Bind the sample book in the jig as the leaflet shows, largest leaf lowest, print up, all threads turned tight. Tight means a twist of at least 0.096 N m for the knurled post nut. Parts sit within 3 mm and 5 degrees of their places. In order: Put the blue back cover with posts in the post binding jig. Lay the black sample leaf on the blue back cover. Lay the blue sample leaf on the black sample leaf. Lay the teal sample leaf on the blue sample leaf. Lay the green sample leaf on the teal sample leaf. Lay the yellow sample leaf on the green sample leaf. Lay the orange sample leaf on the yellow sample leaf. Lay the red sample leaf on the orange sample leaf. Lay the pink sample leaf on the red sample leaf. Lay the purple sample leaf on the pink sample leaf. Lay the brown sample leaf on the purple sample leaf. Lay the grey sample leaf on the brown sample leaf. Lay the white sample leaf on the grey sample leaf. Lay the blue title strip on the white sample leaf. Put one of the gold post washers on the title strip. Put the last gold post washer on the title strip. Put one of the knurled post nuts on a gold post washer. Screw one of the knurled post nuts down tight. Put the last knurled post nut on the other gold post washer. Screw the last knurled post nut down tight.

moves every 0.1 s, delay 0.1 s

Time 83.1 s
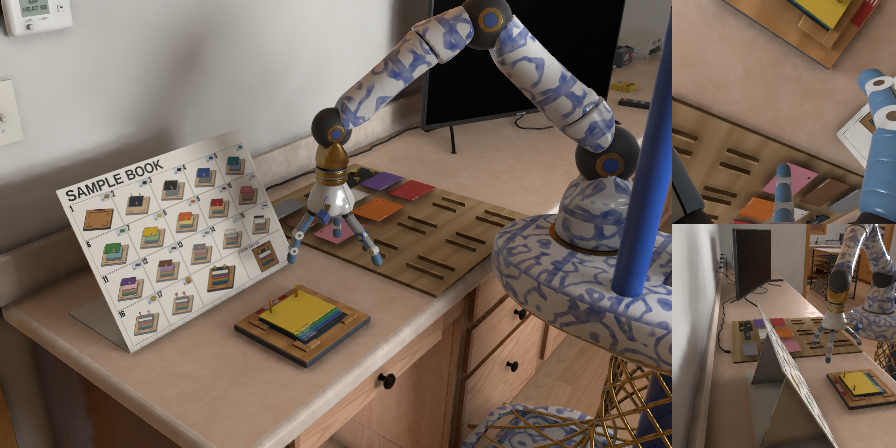C527 R497665546499600500423500564142t500388626i569540647m431540647e563558556

R519501548
R519501548
R518502548
R518501547
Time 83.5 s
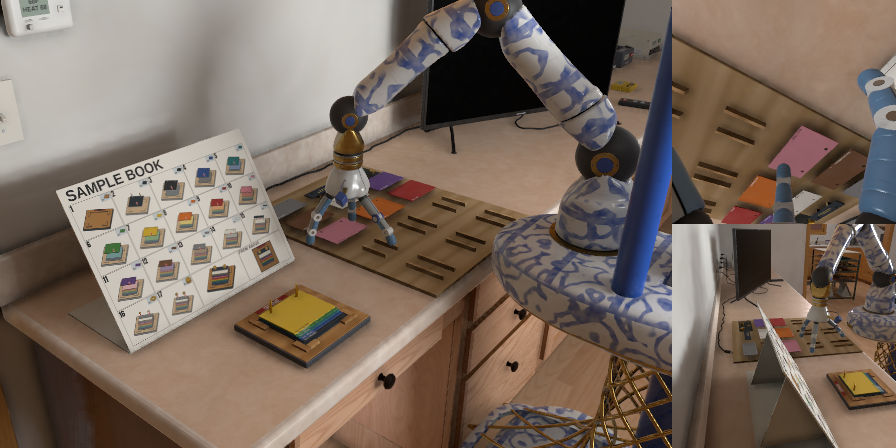C527 R505666567500600500423500564142t500388626i569540647m431540647e570554566

R519501548
R519502548
R519502549e513502524
R519501547
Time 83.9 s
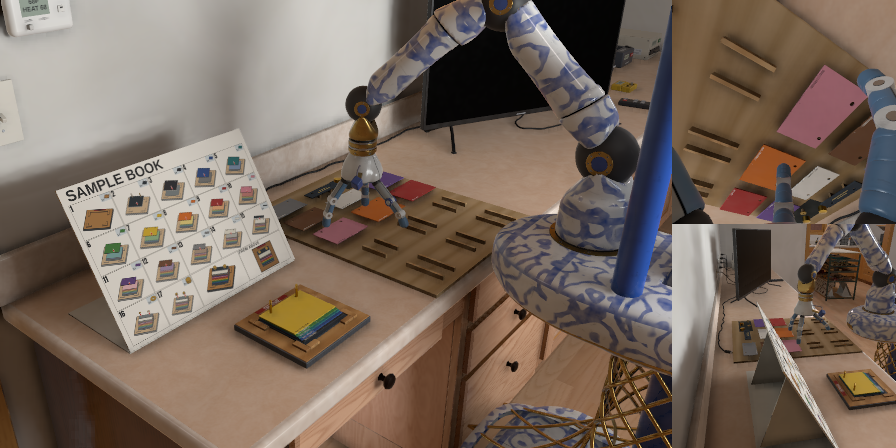C527 R514667588500600500423500564142t500388626i569540647m431540647e575553574

R519502548
R518502547
R517501545
R515501540
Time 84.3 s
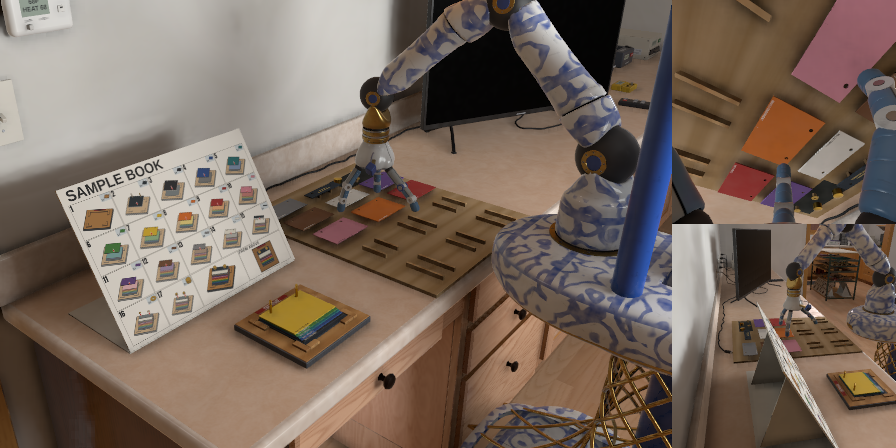C527 R523667611500600500423500564142t500388626i569540647m431540647e582555586

R512501531
R509501521
R505500511
hold
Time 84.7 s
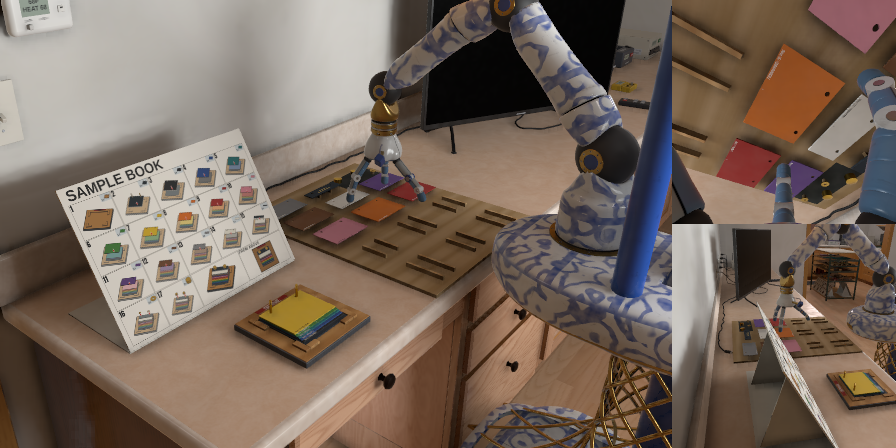C527 R527668621500600500423500564142t500388626i569540647m431540647e584557590

R500500500
hold
R500501500
R498510499
R498518499
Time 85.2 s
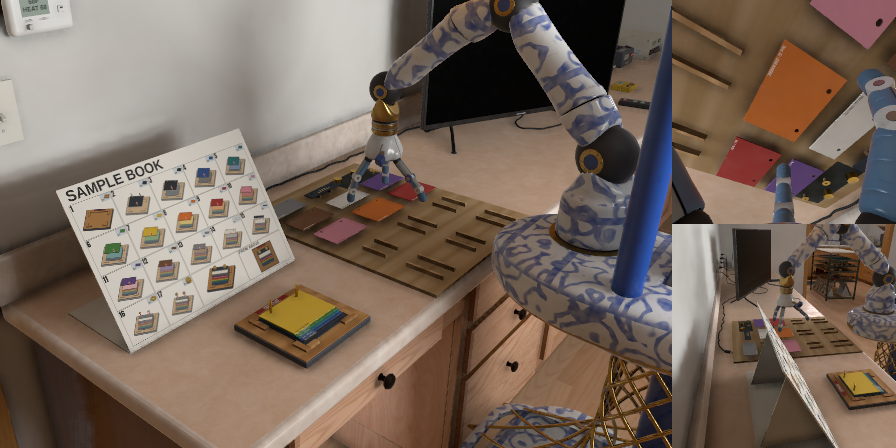C527 R527669621500600500423500564142t500388626i569540647m431540647e584557590

R499520499
R499517499
R500513500
R500508500
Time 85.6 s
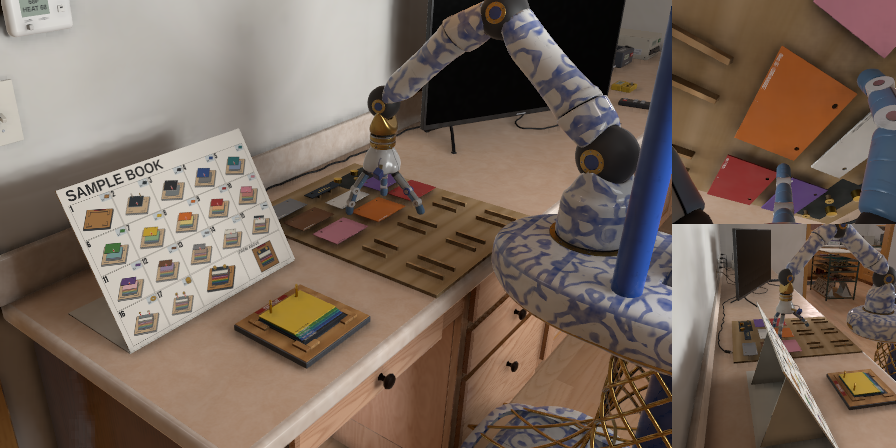C527 R526677621500600500423500564142t500388626i569540647m431540647e581562593

R501504500
hold
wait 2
Ri494497501m505498501
Ri488493503m511494503
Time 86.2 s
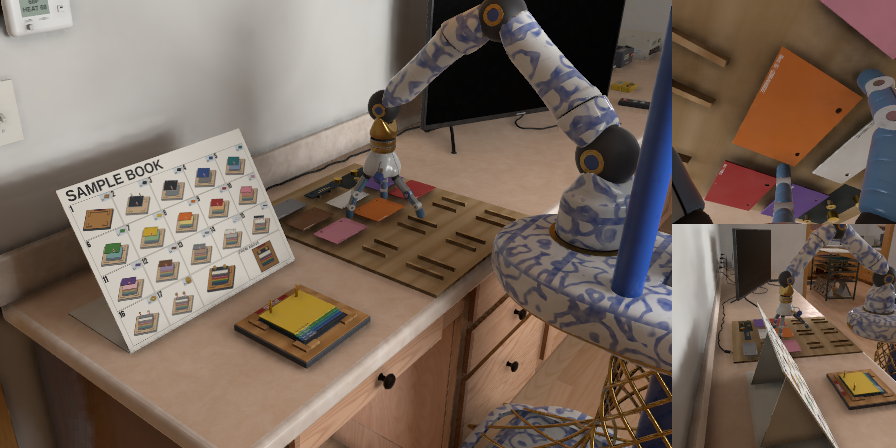C527 R526678621500600500423500564142t500388626i569540647m431539647e580562593

Ri488493503m511494503
Ri489493502m510494502
Ri486493502m512494502
Ri484494502m513495502
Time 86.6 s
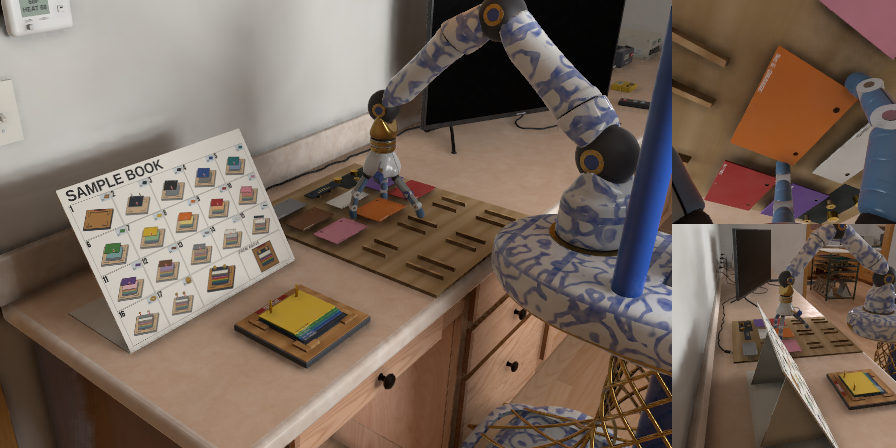C527 R526678621500600500423500564142t500388626i561534649m437534649e581562593

Ri485497502m513498502
Ri486498502
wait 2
R500494500
R500487500
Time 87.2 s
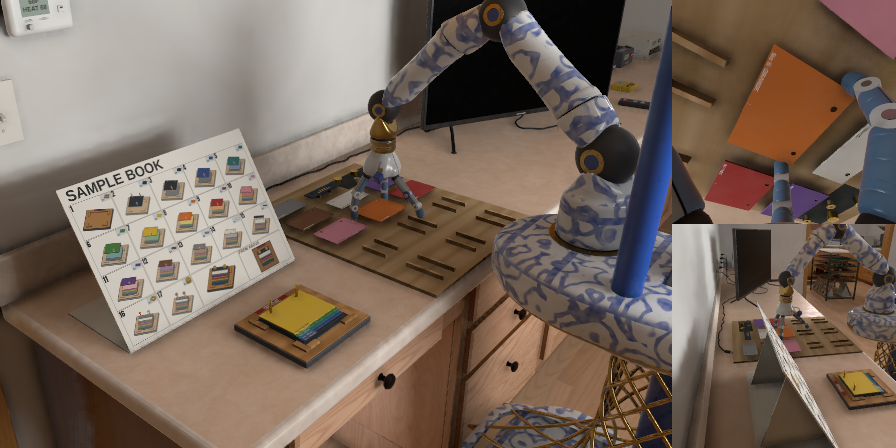C527 R526678621500600500423500564142t500388626i560531649m438532649e581562593

R500481500
R500477500
R500477500
R500480500
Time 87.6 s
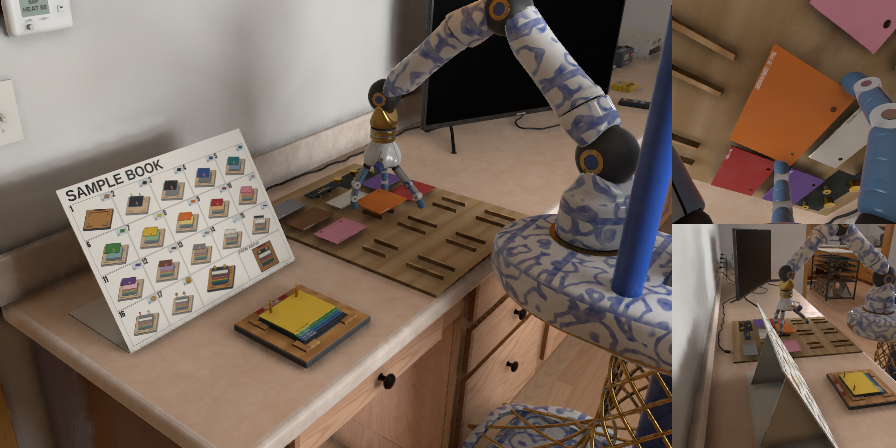C527 R526671621500600500423500564142t500388626i560531649m438532649e583558591

R500488500
hold
hold
hold
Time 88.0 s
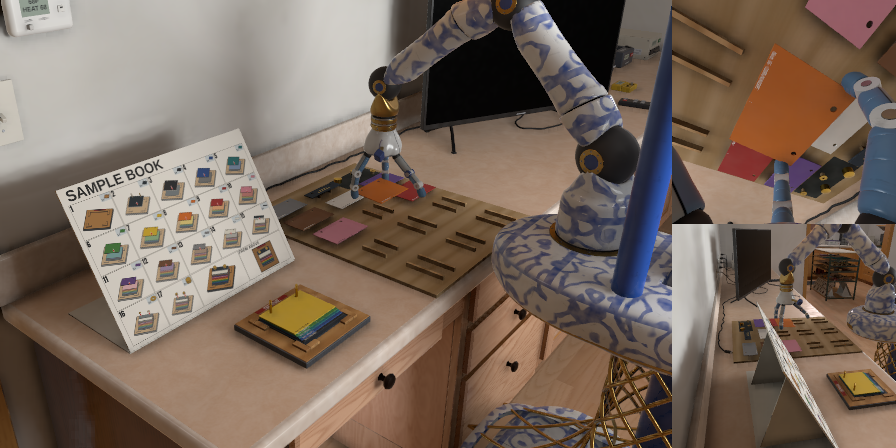C527 R526665621500600500423500564142t500388626i560531649m438532649e585556589

R495500488
R489499474500500499500
R485499462
R482499455
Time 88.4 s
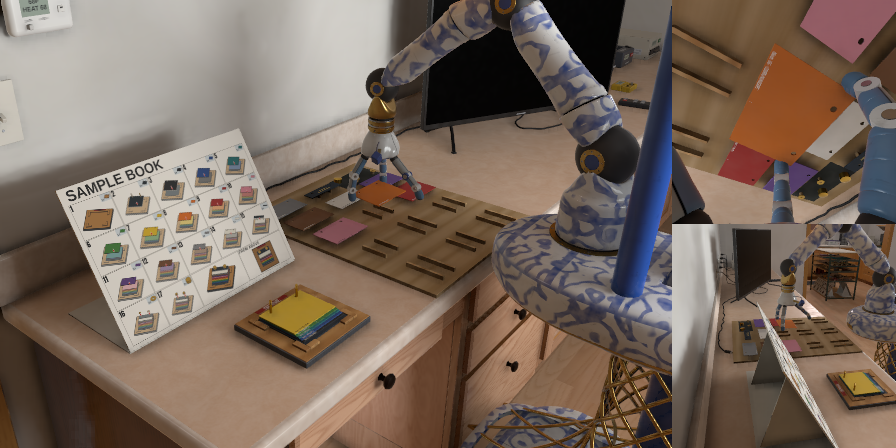C527 R523665613501600500423501564142t500388626i560531649m438532649e582555585

R481498451e490497483
R480498450499500500500e489498483
R480499451e487499482
R480499450
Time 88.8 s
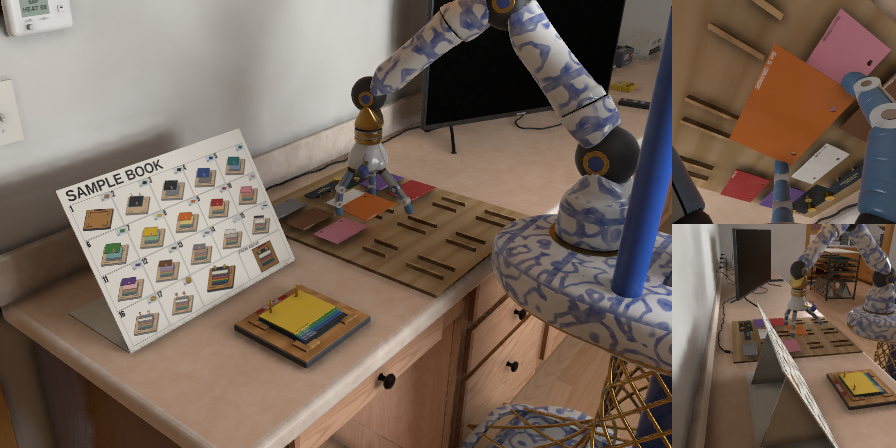C527 R516665595501600500423501564142t500388626i560531649m438532649e578554579

R481499450
R480499450
R480499450499500499500
R480499450
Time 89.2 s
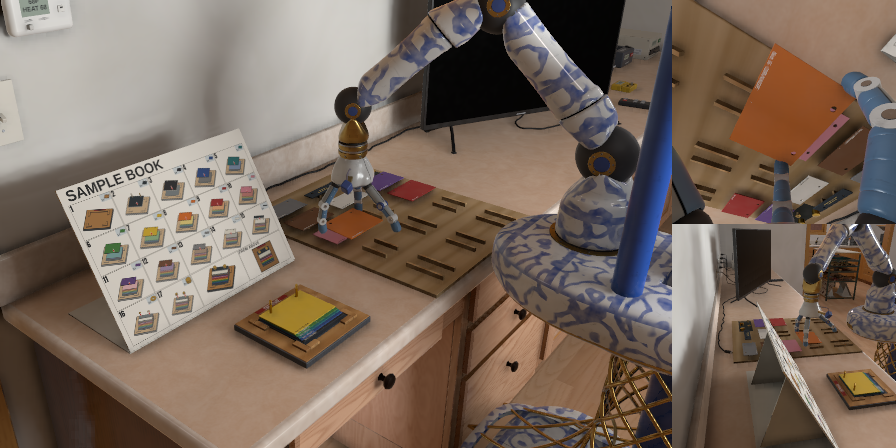C527 R505664570502600499423502564142t500388626i560531649m438532649e570555567

R480499450
R480499451
R480498451
R480499450
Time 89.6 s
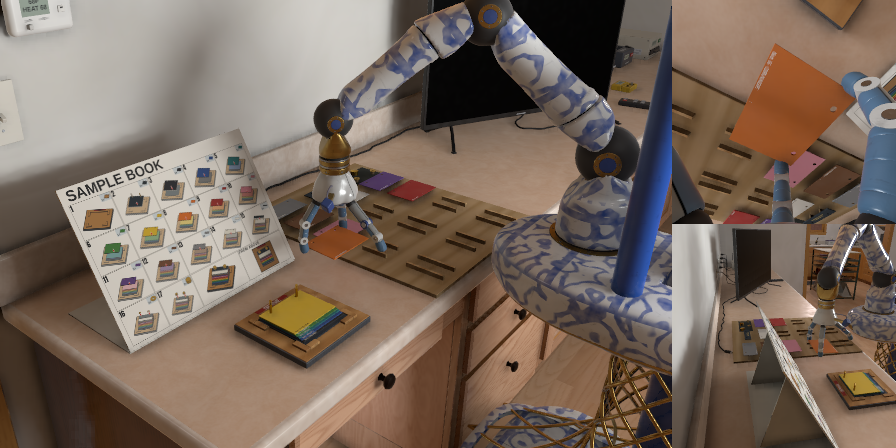C527 R498664551503600499423503564142t500388626i560531649m438532649e564558560

R480499450
R480499450499500500500
R481500450
R481502452e484522477
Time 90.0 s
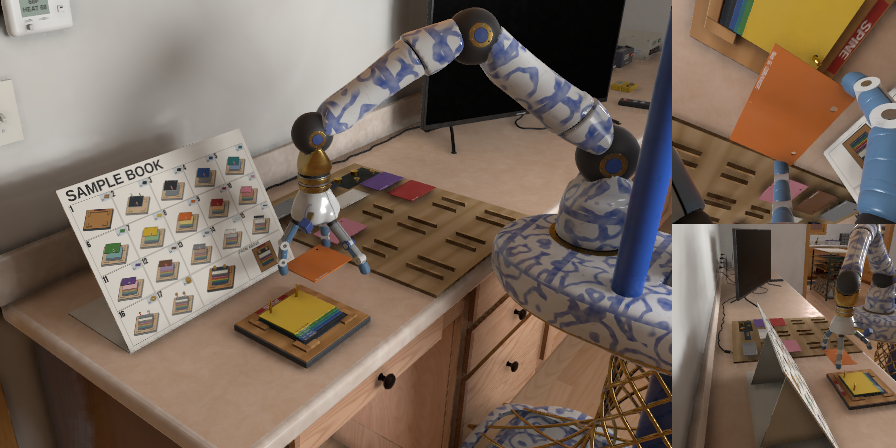C527 R489663529503600499423503564142t500388626i560531649m438532649e557564549

R484505459
R487507469
R492507481
R497507491
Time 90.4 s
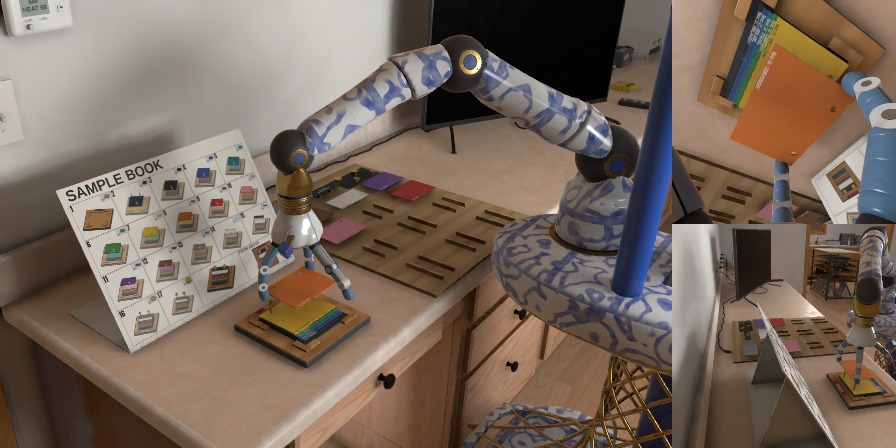C527 R481666510503600498423504564142t500388626i560531649m438532649e550575538

R499506498
R500505500
R500504500
R500503500
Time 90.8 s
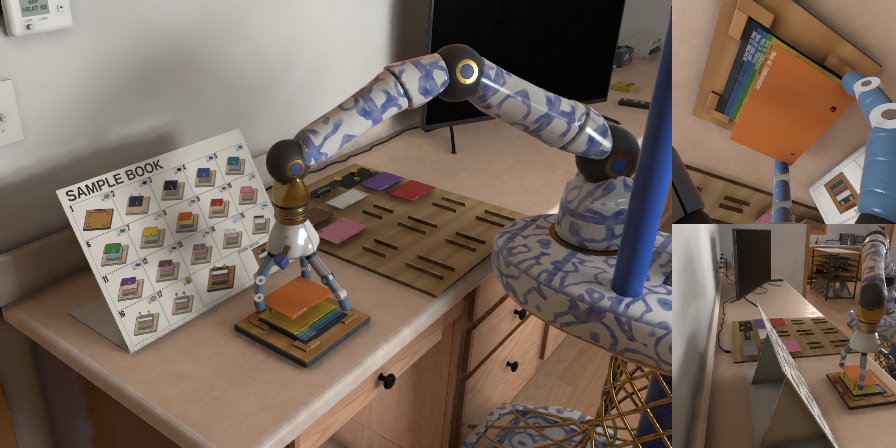C527 R481668509503600498423503564142t500388626i560531649m438532649e549576538

R500503500
R500503501
hold
R501500500
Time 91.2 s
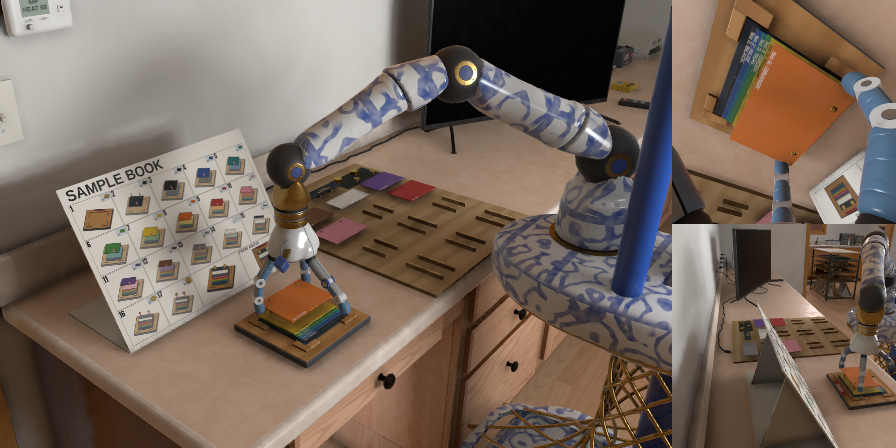C527 R481670509503600498423503564142t500388626i560531649m438532649e549577538

hold
hold
R500502500
R500503500
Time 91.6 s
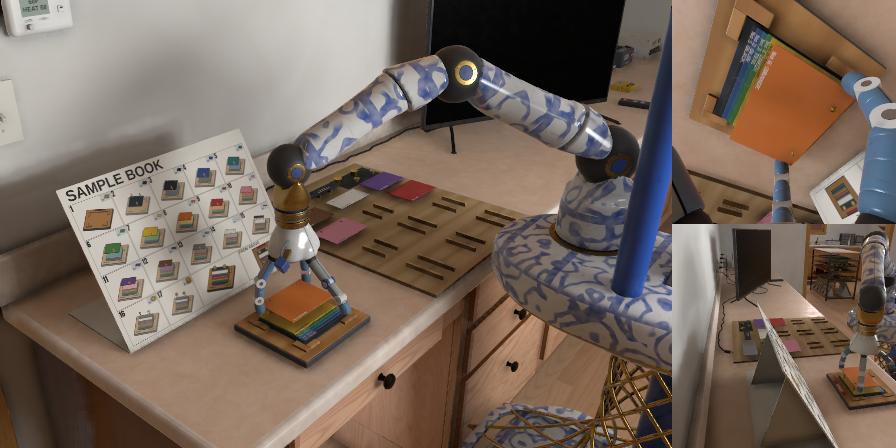C527 R481670509503600498423503564142t500388626i560531649m438532649e549577538

R500503500
R500503500
R500502500
R500502500
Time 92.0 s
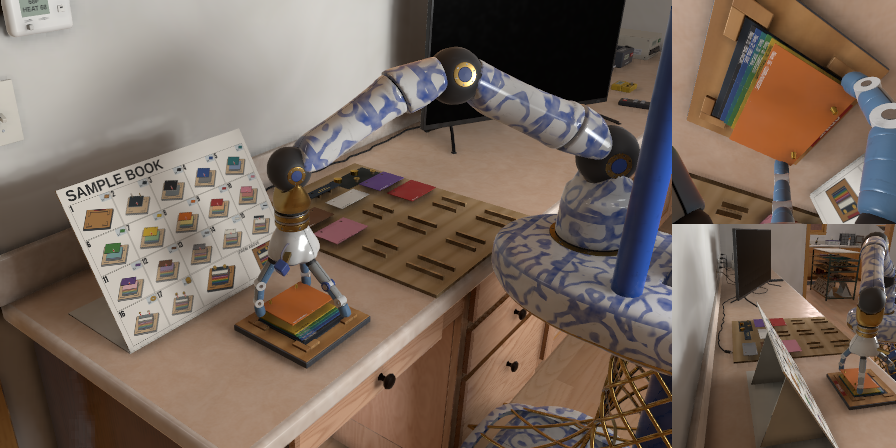C527 R481671509503600498423503564142t500388626i560531649m438532649e549577538

hold
hold
hold
hold
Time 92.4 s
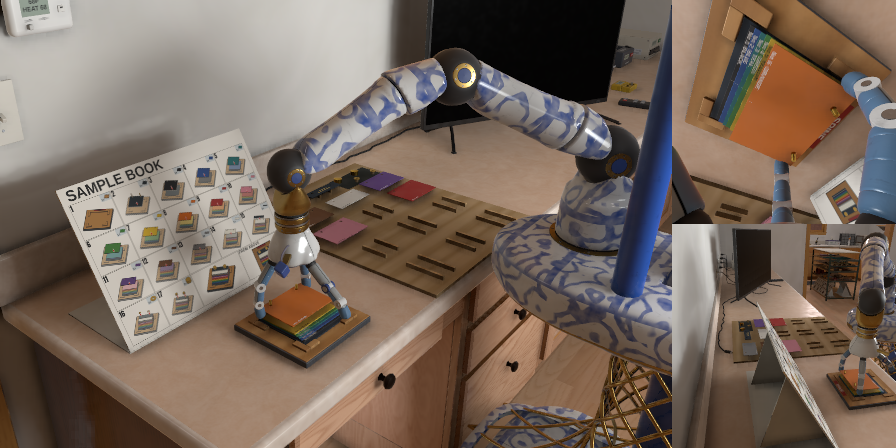C527 R481672509503600498423503564142t500388626i560531649m438532649e548578538

hold
R500499500
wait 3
R500501501
R500503501
R500504500
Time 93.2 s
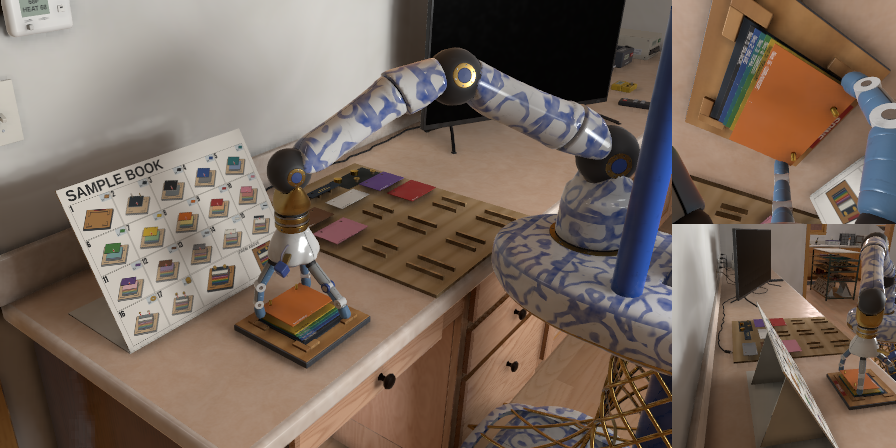C527 R481672509503600498423503564142t500388626i560531649m438532649e548578538

R500503500
hold
hold
hold
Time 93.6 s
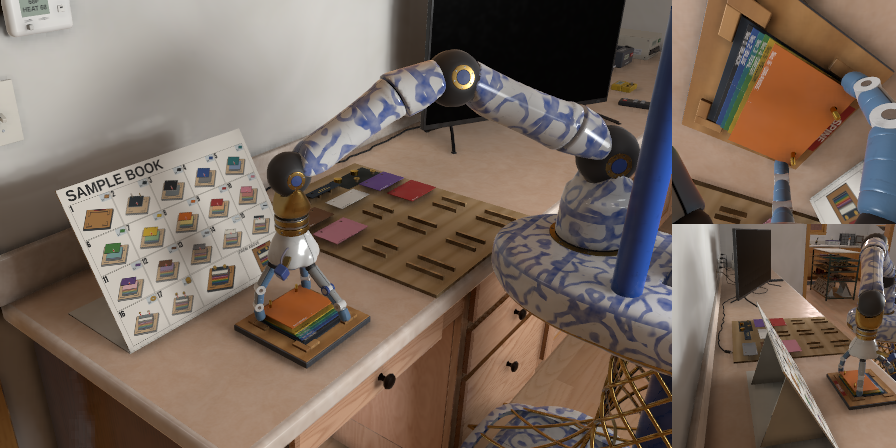C527 R481673509503600498423503564142t500388626i560531649m438532649e548578538

Ri502501501m499501501
Ri499499502m501499502
R500500500i497498503m504498503
Ri497499502m503498502
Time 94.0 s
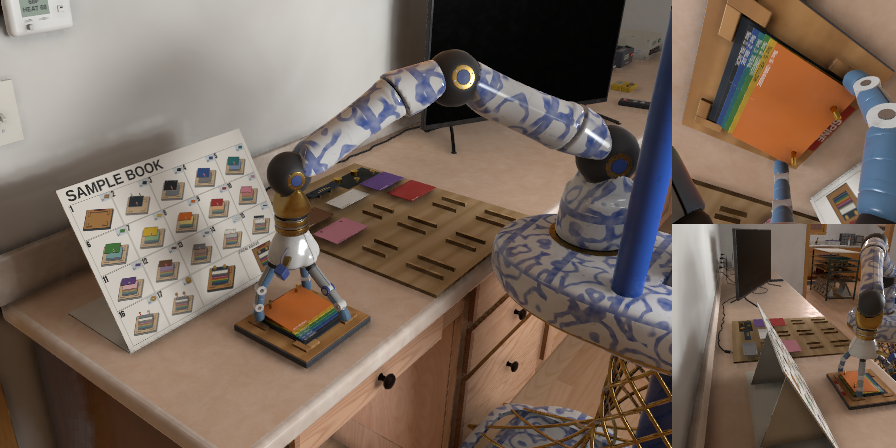C527 R481673509503600498423503564142t500388626i562531650m436533650e548578538

Ri500501501m500501501
Ri504505499m496504499
hold
Ri508505497m493505497
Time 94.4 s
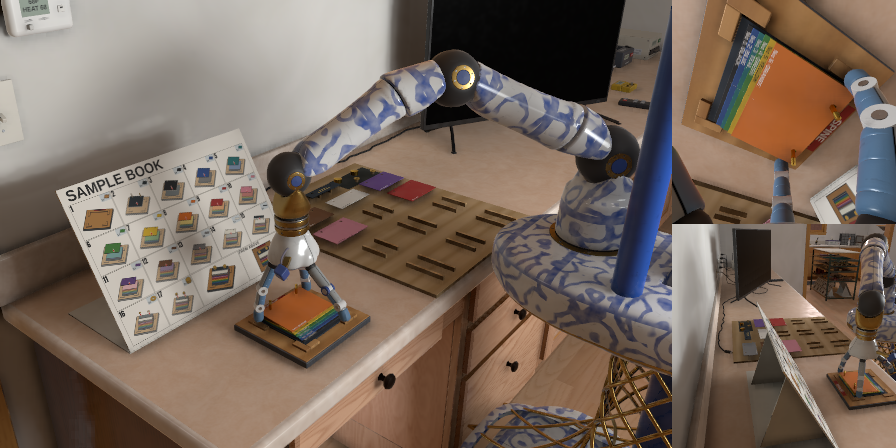C527 R480673509503600498423503564142t500388626i564534651m434534651e548578538

Ri506504497m496504497
Ri503503497
Ri500503498m500502498
Rm500502499
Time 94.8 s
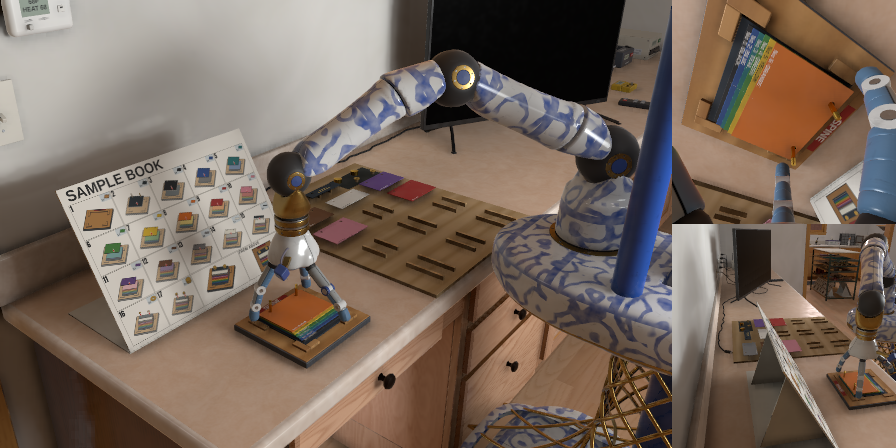C527 R481673509503600498423503564142t500388626i569538648m430538648e548578538

hold
R500496500
R500492500501500500500
R501486500501500501500
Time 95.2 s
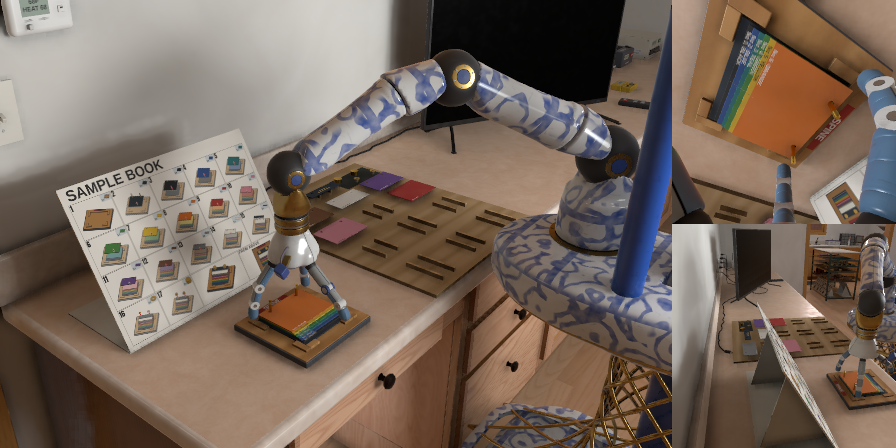C527 R480672509503600498423503564142t500388626i569540647m431540647e548578538

R501481499501500502500
R503481498
R505484497501500501500
R504491498
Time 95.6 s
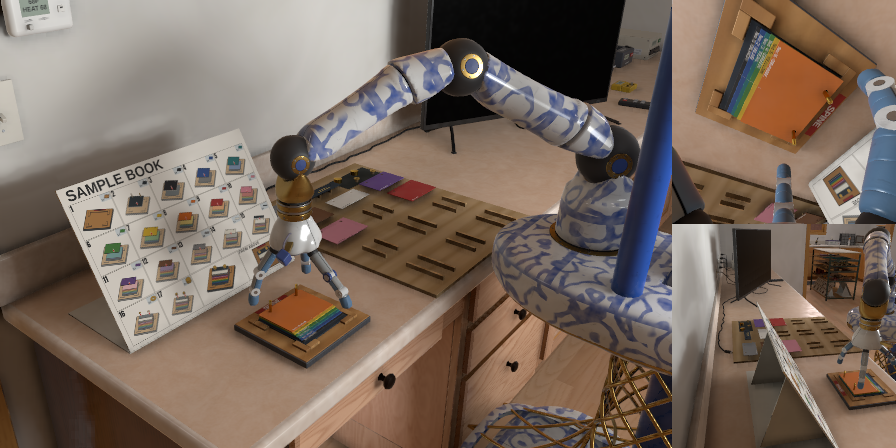C527 R482664508500600500423500564142t500388626i569540647m430540647e552572537

hold
hold
hold
hold
R506500512
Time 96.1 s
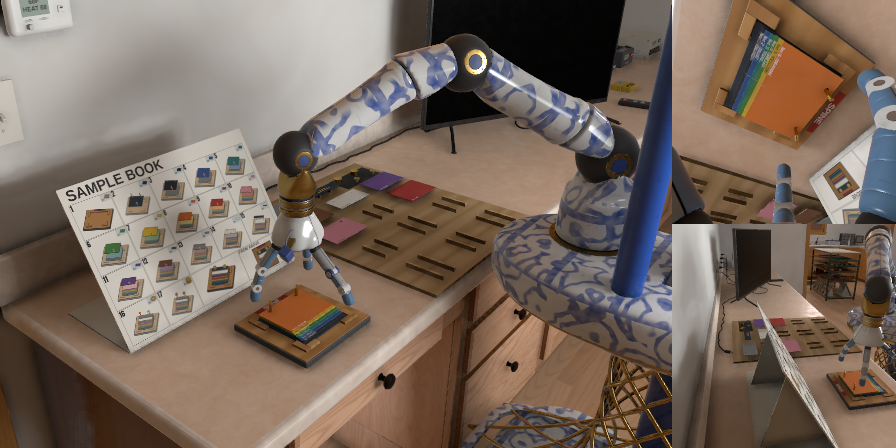C527 R482664508500600500423500564142t500388626i569540647m430540647e552572537

R512500526
R518500538
R522501545
R524500550
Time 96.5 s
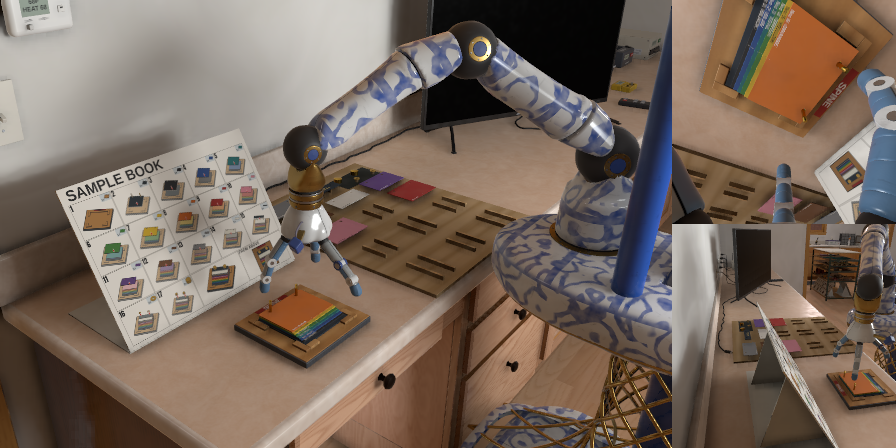C527 R487664518500600500423500564142t500388626i569540647m430540647e555566543

R524500551
R525501551e518484529
R524501550
R524501551
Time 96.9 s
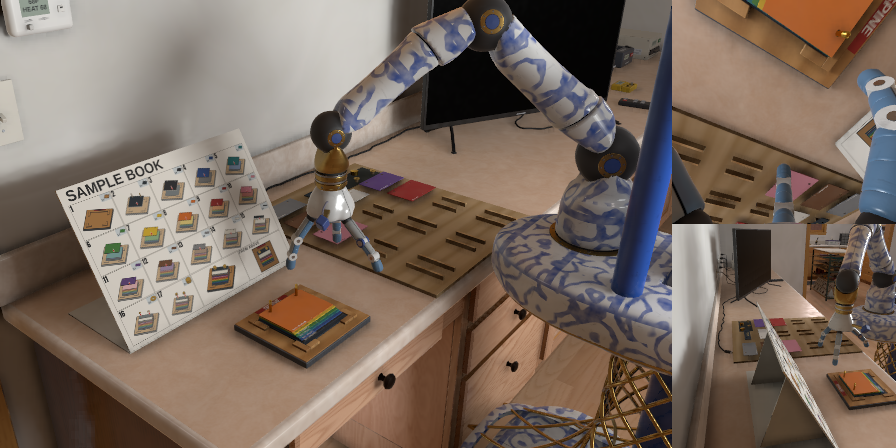C527 R497664540500600500423500564142t500388626i569540647m430540647e564557554

R524501551
R524501550
R524501550
R524501551
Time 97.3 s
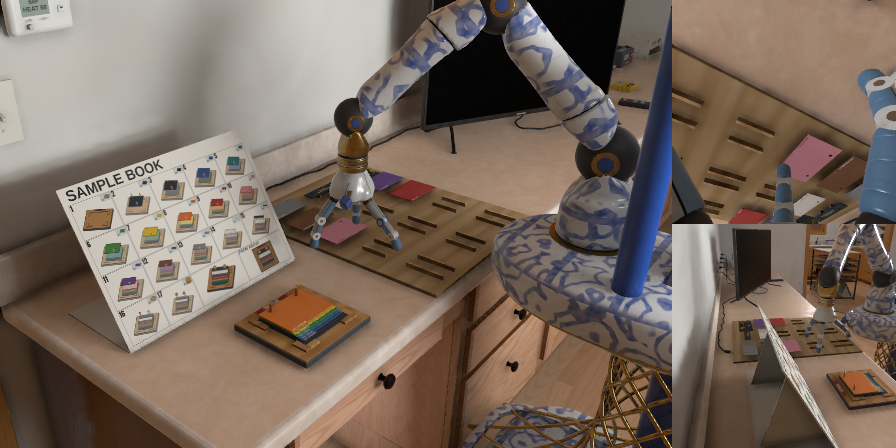C527 R509665565500600500423500564142t500388626i569540647m430540647e574551567

R524501550
R524501550
R524501550
R525502550
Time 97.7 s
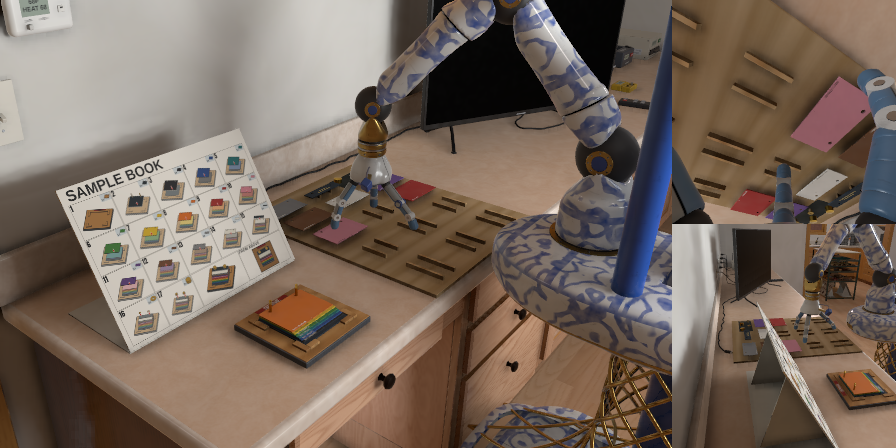C527 R519666584500600500423500564142t500388626i569540647m430540647e579550573

R524501550
R524501551
R524501550
R524502550
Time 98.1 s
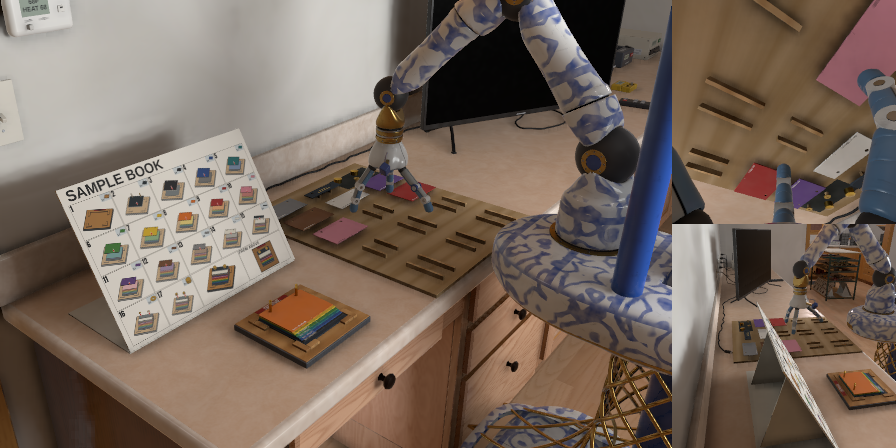C527 R529666606500600500423500564142t500388626i569540647m430540647e586550582

R524501550e515508524
R524501551
R524501550
R522502546
